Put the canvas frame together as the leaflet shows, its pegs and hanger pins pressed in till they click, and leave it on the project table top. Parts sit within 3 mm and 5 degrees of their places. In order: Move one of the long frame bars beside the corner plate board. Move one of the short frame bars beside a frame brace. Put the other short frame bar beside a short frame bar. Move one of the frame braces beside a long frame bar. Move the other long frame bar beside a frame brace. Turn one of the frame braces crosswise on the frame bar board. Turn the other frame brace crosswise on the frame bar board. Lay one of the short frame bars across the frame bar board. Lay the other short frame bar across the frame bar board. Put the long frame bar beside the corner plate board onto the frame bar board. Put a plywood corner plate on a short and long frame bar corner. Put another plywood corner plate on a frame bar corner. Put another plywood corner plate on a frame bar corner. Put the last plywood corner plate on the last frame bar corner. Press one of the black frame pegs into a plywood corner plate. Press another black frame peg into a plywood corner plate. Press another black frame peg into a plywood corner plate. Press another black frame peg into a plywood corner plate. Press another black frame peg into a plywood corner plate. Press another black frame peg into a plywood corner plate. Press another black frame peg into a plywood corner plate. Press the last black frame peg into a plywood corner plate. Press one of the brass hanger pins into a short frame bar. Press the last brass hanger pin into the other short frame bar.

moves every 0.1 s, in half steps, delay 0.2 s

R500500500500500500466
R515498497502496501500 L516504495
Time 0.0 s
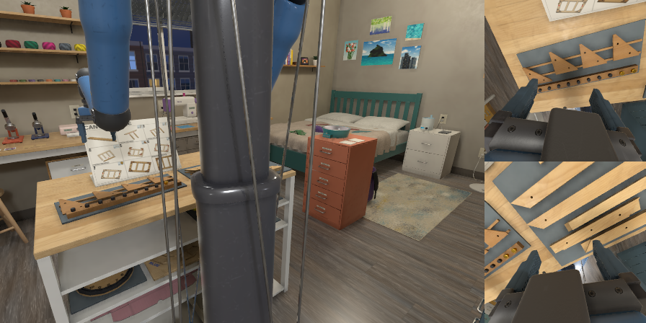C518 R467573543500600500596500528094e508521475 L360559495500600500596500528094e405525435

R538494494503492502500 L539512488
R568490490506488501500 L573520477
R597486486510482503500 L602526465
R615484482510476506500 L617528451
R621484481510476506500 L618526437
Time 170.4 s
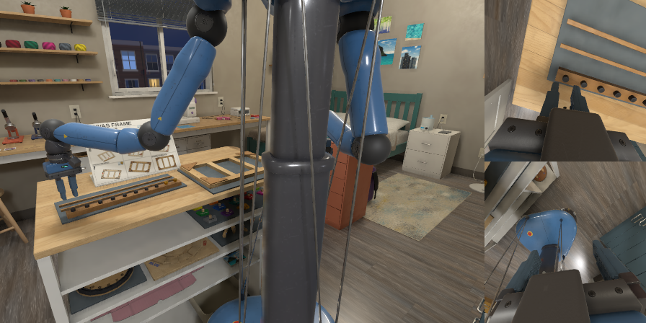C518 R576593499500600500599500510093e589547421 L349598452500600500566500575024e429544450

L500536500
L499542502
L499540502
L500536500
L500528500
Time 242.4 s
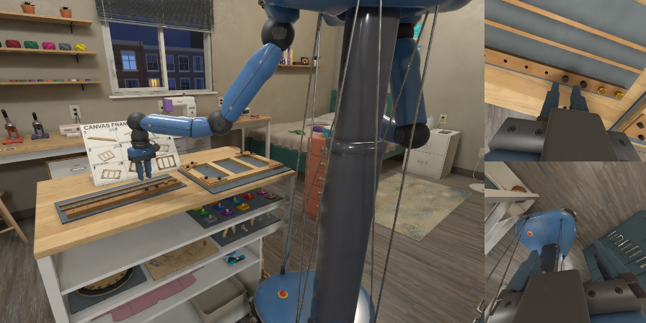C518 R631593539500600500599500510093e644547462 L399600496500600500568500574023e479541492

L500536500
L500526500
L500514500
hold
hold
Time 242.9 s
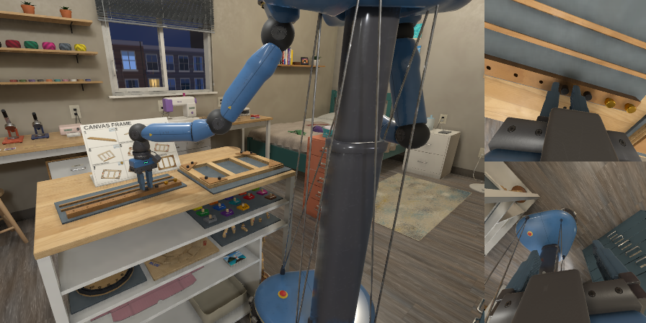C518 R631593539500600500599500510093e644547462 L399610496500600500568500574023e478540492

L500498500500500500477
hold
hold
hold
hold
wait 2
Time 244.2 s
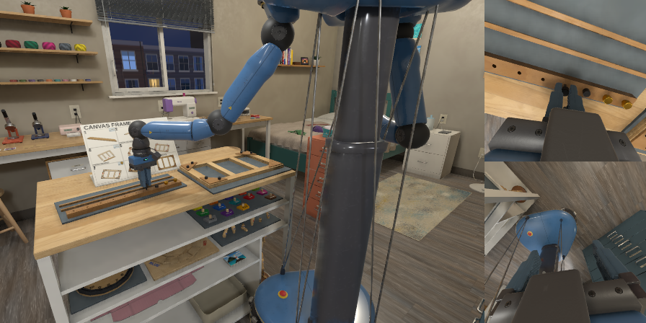C518 R631593539500600500599500510093e644547462 L399605496500600500568501574013e479541492

L606490557500506500500
L618500564500506500500
L620500565501506498500
L621500563501506498500
L621502563501506498500
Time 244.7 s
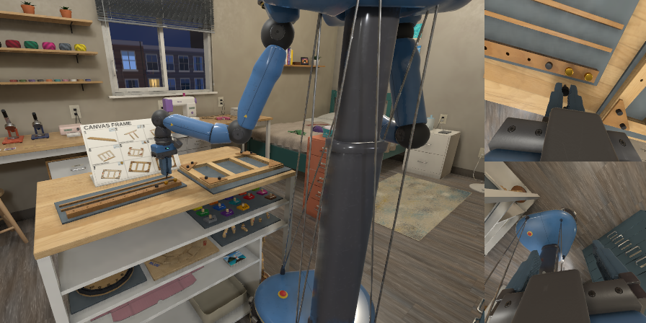C518 R631593539500600500599500510093e644547462 L421598508499600500570501571013e500551495

L620502565501506498500
L620502565501506498500
L621502566501508498500
L621500566501508498500
L621500563501506498500
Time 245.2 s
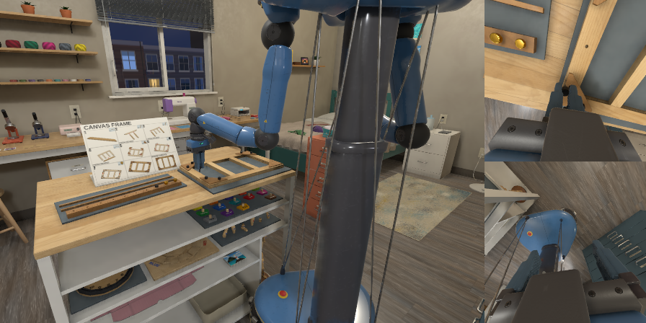C518 R631593539500600500599500510093e644547462 L454598525499600500574501567013e525556492

L621502563501506498500
L620502565501506498500
L620502565501506498500
L620500565502506497500
L620500565502506497500
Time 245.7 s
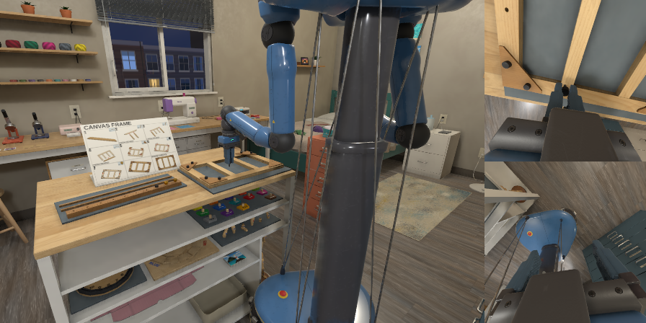C518 R631593539500600500599500510093e644547462 L487598542499600499578501562013e537556481

L621500566501506498500
L620502565501506498500
L619502562501506498500
L612500558499506497500
L588500547
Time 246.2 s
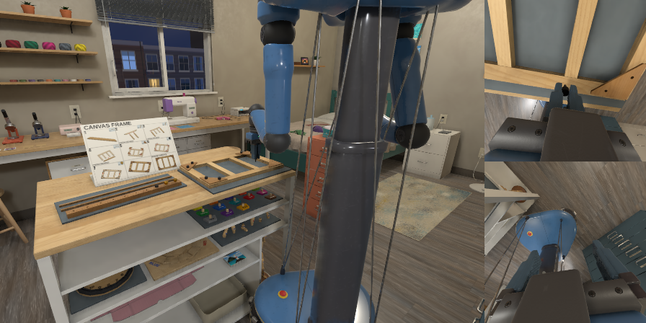C518 R631593539500600500599500510093e644547462 L520598559499600500582501558013e531556482

L558500532501502498500
L530500517
L509500505501502498500
hold
L500500500
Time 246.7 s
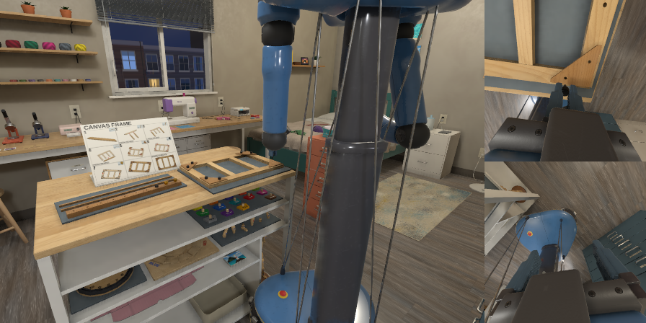C518 R631593540500600500599500510093e644547462 L540598569499600500583501555013e531557492

L502502501
L500520500
L497538501
L498536499
L498526499
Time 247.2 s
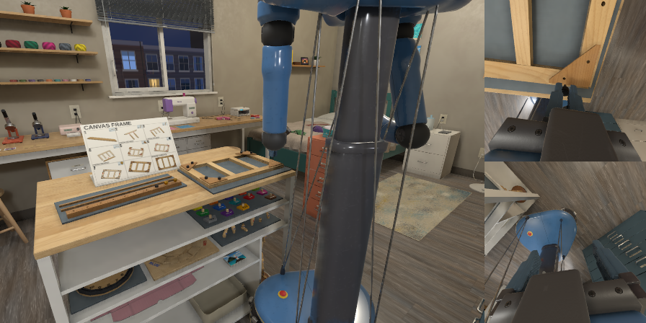C518 R631593539500600500599500510093e644547462 L540600570500600500584500554013e531557492

L501516498
L503510499
hold
hold
L500504500
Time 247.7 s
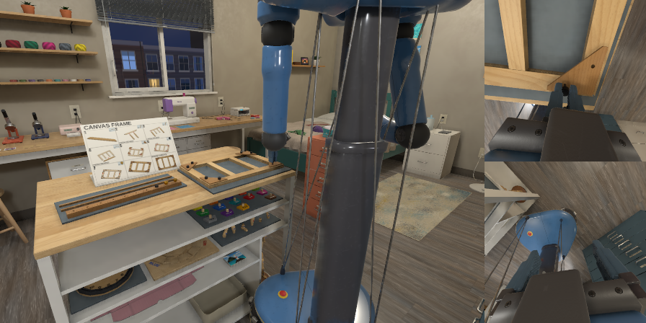C518 R631593539500600500599500510093e644547462 L540606569500600500584500555013e530557491

L498510499
L499512497
L499516497
hold
hold
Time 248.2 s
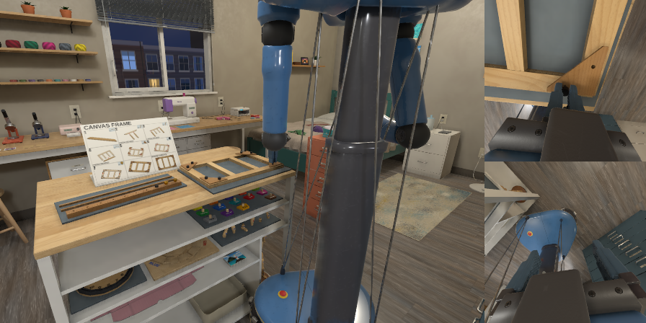C518 R631592539500600500599500510093e644547462 L540607569500600500584500555013e530557491

hold
L498518499
L498520499
hold
hold
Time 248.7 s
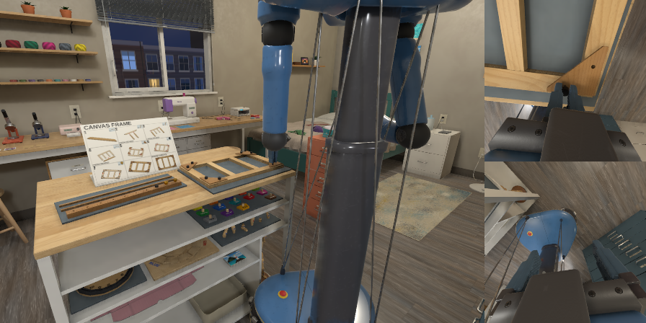C518 R631593539500600500599500510093e644547462 L540607569500600501584500555013e530557491

hold
L499514497
L499506497
L499500497
L501496498
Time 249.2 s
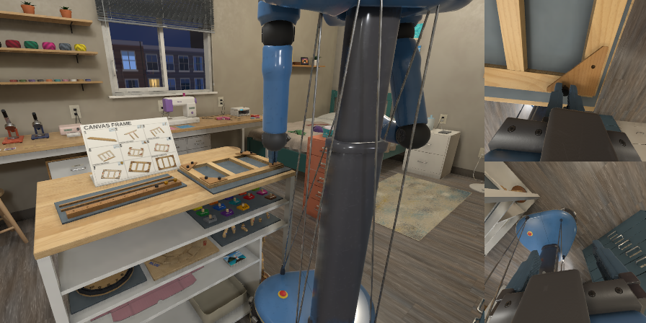C518 R631593539500600500599500510093e644547462 L540607570500600501584500555013e530557491

L500494500
hold
L501498498
hold
hold
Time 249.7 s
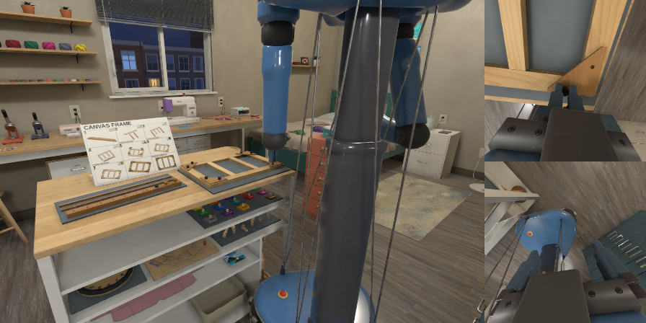C518 R631592539500600500599500510093e644547462 L540606569500600500584500554013e530557491

L500502500
L501506498
L501510498
L501514498
L501514498
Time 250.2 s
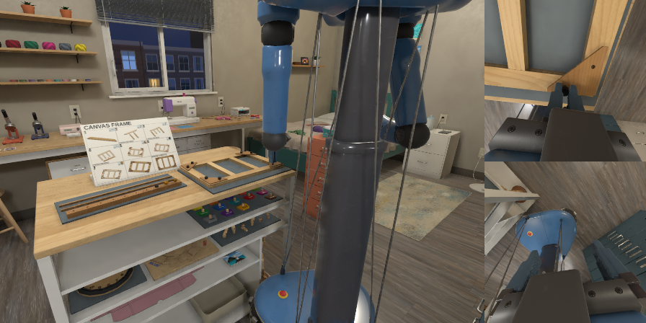C518 R631593539500600500599500510093e644547462 L540607569500600500584500555013e530557490

L501512498
hold
hold
L501516498
L500524496
L499528493
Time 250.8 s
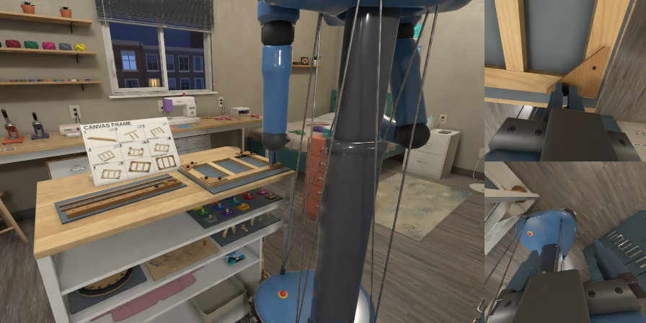C518 R631593539500600500599500510093e644547462 L541608569500600500584500555013e530557490

L499532493
L499528493
L499524493
L500512496
L501500498497500498510
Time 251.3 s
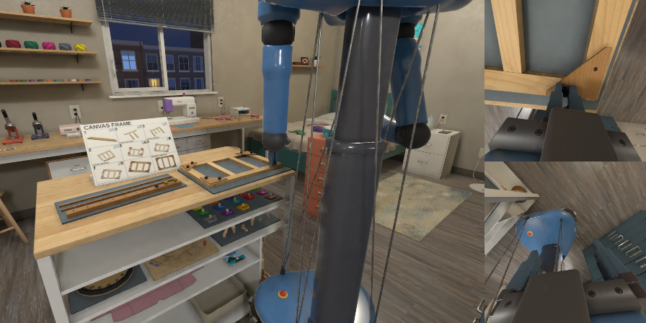C518 R631593539500600500599500510093e644547462 L541610569500600502584499555013e530556490

L500496500
hold
hold
hold
hold
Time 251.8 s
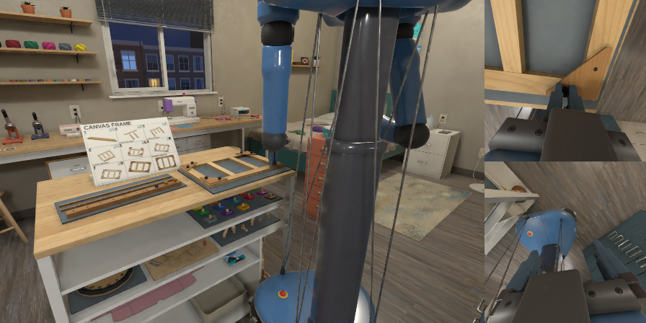C518 R631593540500600500599500510093e644548462 L540610569500600500584500555013e530557490

hold
hold
L500474500
L493452496
L460458478499498502500
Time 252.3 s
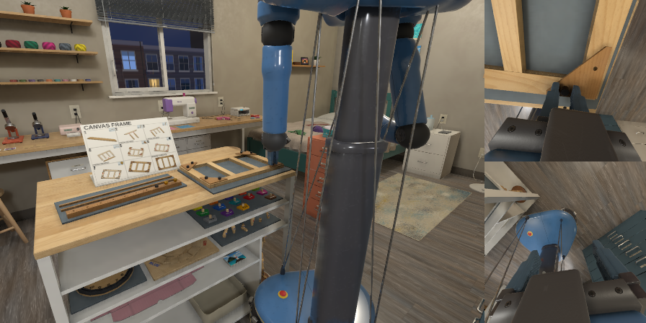C518 R631593539500600500599500510093e644547462 L541610569501600500584500555023e530557490

L424476460499496502500
L399488448500496500500
L385494440500496500500
L381498438500496500500
L380500440499494502500
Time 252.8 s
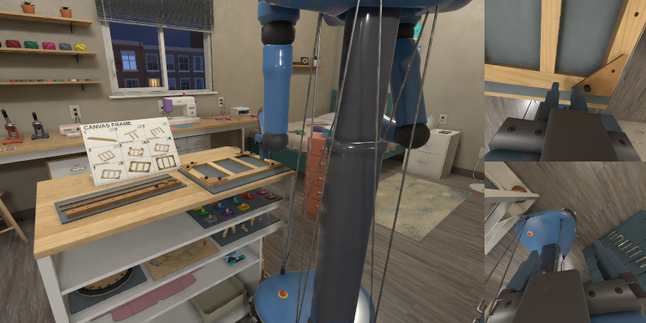C518 R631593539500600500599500510093e644547462 L526601562500600500583500556023e531556483

L382498441
L380498440499496502500
L380498440499494502500
L379498437498494503500
L379500437498496503500
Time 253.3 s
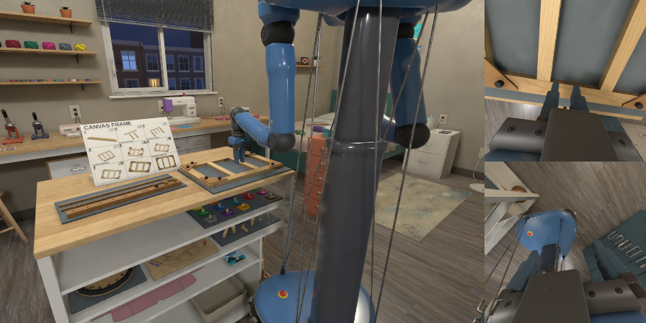C518 R631593539500600500599500510093e644547462 L493600546501600501580499560023e536556480

L378498439499496502500
L378498439499494502500
L378498439499494502500
L378498439499496502500
L378496439499496502500
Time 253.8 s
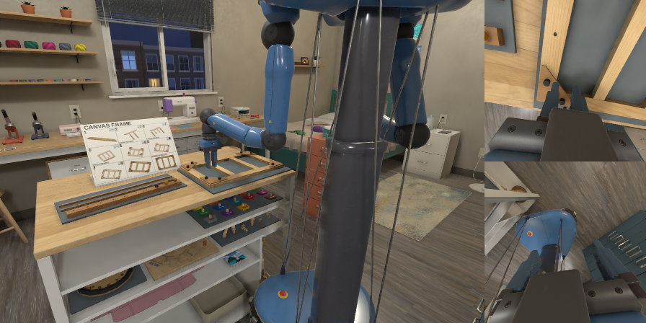C518 R631593539500600500599500510093e644547462 L460599529501600501577499564023e528557491

L378496439499494502500
L378498439
L382498441497496501500
L389496445499494502500
L414496457
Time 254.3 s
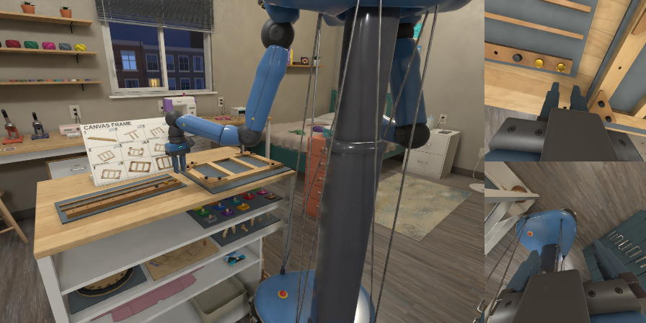C518 R631593539500600500599500510093e644547462 L427599513501600501574499567023e504553495

L443498470499498502500
L471498486
L490498497
hold
hold
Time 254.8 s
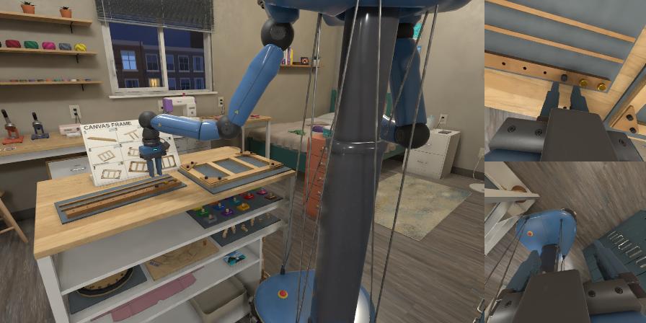C518 R631592539500600500599500510093e644547462 L408599503501600500572499569023e486545494

L500518500
L500536500
L500542500
L500540500
L500536500
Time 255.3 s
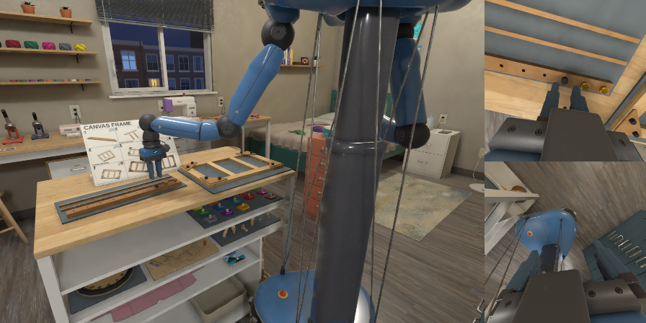C518 R631593539500600500599500510093e644547462 L407602503500600500572500569023e487545494

L500528500
L500514500499500502500
hold
hold
L500498500500500500477
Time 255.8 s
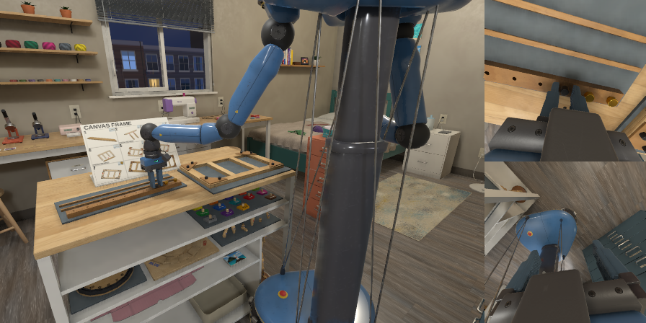C518 R631593539500600500599500510093e644547462 L407611503500600500572500569023e486545494

hold
L500500500
hold
hold
hold
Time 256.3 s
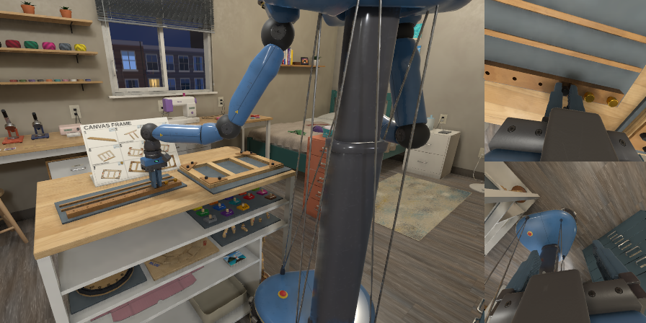C518 R631593539500600500599500510093e644547462 L407611503500600500572500569013e486545494

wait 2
L500474500
L503448502
L520440513
L541448525500502500500
L574468544
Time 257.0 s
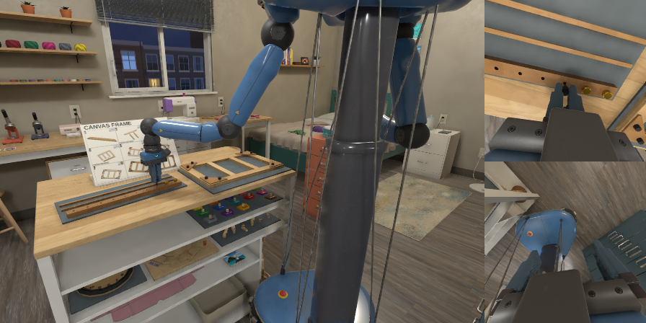C518 R631593539500600500599500510093e644547462 L408604504500600500572500569012e487546494

L601490561501504498500
L612500570501506498500
L614500571501506498500
L616502572501504498500
L616502572501504498500
